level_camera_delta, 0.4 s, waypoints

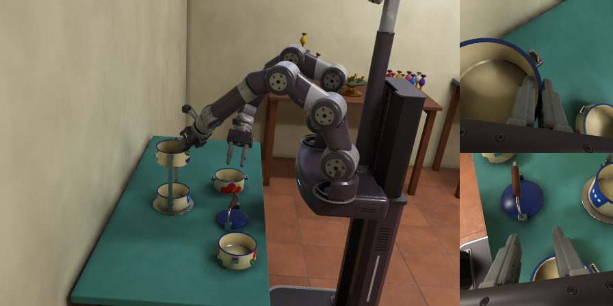R 59 725 1487, -17 73 -66, -98 -4 21, 42. L -131 654 1452, -46 73 50, 76 3 65, 12. Base. Camera 877, 2 42 91, 100 -5 0

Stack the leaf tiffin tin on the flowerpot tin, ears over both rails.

R500500500500500500500 L500575500500500500488 B500500500
